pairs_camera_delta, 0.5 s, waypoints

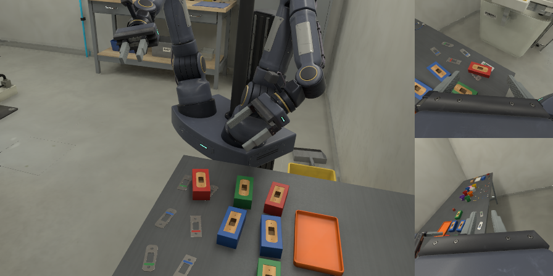R -193 -204 875, -2 72 -69, -98 12 15, 34. L 84 -10 898, -80 60 10, -27 -50 83, 110. Camera 578, 5 -87 -49

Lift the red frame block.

R: position x=+33 y=+122 z=-10 rotation rx=+11.4 ry=+12.7 rz=+9.4 | L: position x=-61 y=+68 z=+3 rotation rx=-0.5 ry=+11.3 rz=+0.7
